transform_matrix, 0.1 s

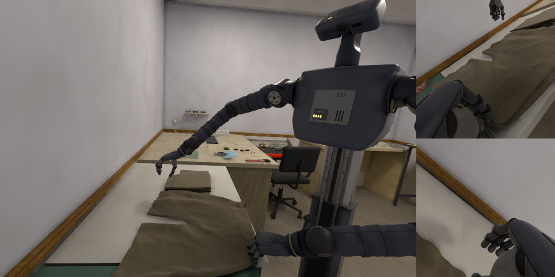R 427 -623 132, 18 -11 -98, 83 -52 21, 42, tips 15 18 124, 21 75 125, 4 76 125, -13 76 122, -28 78 109. L 362 -54 26, -2 -36 -93, -49 81 -31, 0, tips 11 -51 120, 21 -56 126, 4 -59 128, -13 -47 122, -28 -49 109. Base. Camera 869 265 532, -62 -76 -20, -78 62 6
right matrix: 0.530 0.829 0.177 0.427 0.848 -0.518 -0.112 -0.623 -0.001 0.209 -0.978 0.132; gripper: 0.042; thumb: 0.015 0.018 0.124; index: 0.021 0.075 0.125; middle: 0.004 0.076 0.125; ring: -0.013 0.076 0.122; little: -0.028 0.078 0.109
left matrix: -0.871 -0.491 -0.018 0.362 -0.452 0.815 -0.364 -0.054 0.193 -0.309 -0.931 0.026; gripper: 0.000; thumb: 0.011 -0.051 0.120; index: 0.021 -0.056 0.126; middle: 0.004 -0.059 0.128; ring: -0.013 -0.047 0.122; little: -0.028 -0.049 0.109
base: 0.000 0.000 0.000

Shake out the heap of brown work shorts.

right index: 0.021 0.076 0.125
left thumb: 0.020 -0.073 0.107; index: 0.020 -0.033 0.116; middle: 0.005 -0.043 0.120
